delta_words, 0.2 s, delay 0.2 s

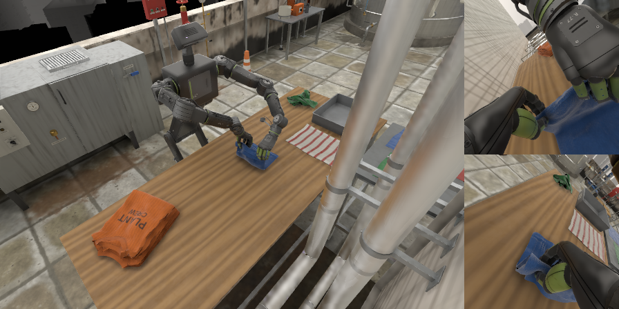R 20 1016 1146, -12 98 -14, 69 18 71, 4, tips 17 42 122, 21 61 125, 4 60 125, -13 57 122, -28 57 109. L 130 1009 1053, -13 98 -13, 63 18 75, 4, tips 17 -42 122, 22 -60 125, 4 -61 126, -13 -55 122, -27 -57 110. Base. Camera 1113, -3 68 73, 100 4 0

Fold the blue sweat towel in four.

R right 23 down 15 away 28 tipnear 7 tipleft 7 close 4t502523489i499484494m500491496r500498500l500500500 L right 26 down 16 away 31 tipnear 7 tipleft 7 close 4t502478489i499517494m500510496r500500500l500499500 B500500500
